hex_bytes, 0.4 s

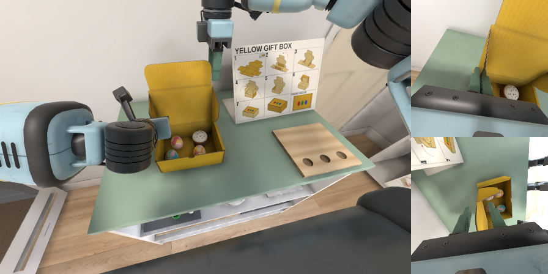R 24 190 401, -1 100 -6, 17 -5 -98, 40. L -157 300 311, -16 54 83, 98 0 19, 2. Base. Head -12 50. Camera 452, 0 77 64, 100 0 0

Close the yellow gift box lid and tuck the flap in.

61580B85D800800800FFF7FA8017FF800800800FF0800800800800800
